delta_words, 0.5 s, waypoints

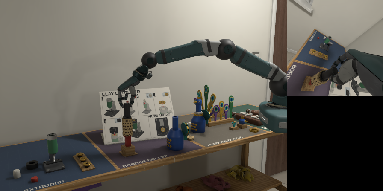R -87 284 1233, 0 100 0, -100 0 -6, 10, tips 8 29 125, 20 63 125, 7 45 69. Base. Camera 1328, 0 19 98, 100 2 0

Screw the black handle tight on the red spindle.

R away 1 tipaway 0 open 7t506495499i494507500m500500499 B500500500
